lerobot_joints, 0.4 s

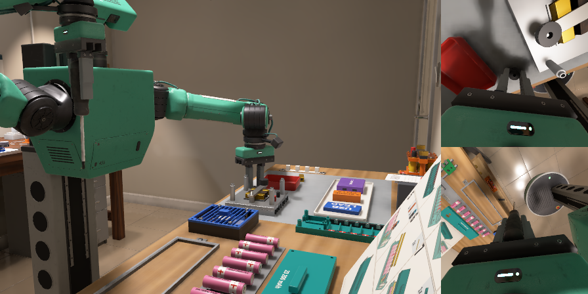R joints 156 71 -116 129 -50 106 -12, 333 -327 305, -1 0 -100, -95 32 1, 29. L joints 77 48 -81 121 81 -93 35, 482 190 17, 0 0 -100, -60 -80 0, 24. Torso joints 550. Base. Camera 877 -852 309, -43 89 -15, 90 44 -1
{"right_j1.pos": 155.7, "right_j2.pos": 70.7, "right_j3.pos": -115.7, "right_j4.pos": 129.5, "right_j5.pos": -50.3, "right_j6.pos": 106.1, "right_j7.pos": -12.0, "right_grip.pos": 26, "left_j1.pos": 76.7, "left_j2.pos": 48.2, "left_j3.pos": -81.3, "left_j4.pos": 120.9, "left_j5.pos": 81.5, "left_j6.pos": -93.5, "left_j7.pos": 35.3, "left_grip.pos": 21, "t1.pos": 549.5, "forward.pos": 0.0, "left.pos": 0.0, "turn_left.pos": 0.0}

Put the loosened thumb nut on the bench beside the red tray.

{"right_j1.pos": 155.7, "right_j2.pos": 70.6, "right_j3.pos": -115.7, "right_j4.pos": 129.4, "right_j5.pos": -50.3, "right_j6.pos": 106.1, "right_j7.pos": -12.0, "right_grip.pos": 0, "left_j1.pos": 76.5, "left_j2.pos": 48.5, "left_j3.pos": -81.3, "left_j4.pos": 120.9, "left_j5.pos": 81.3, "left_j6.pos": -92.8, "left_j7.pos": 35.0, "left_grip.pos": 32, "t1.pos": 549.4, "forward.pos": 0.0, "left.pos": 0.0, "turn_left.pos": 0.0}
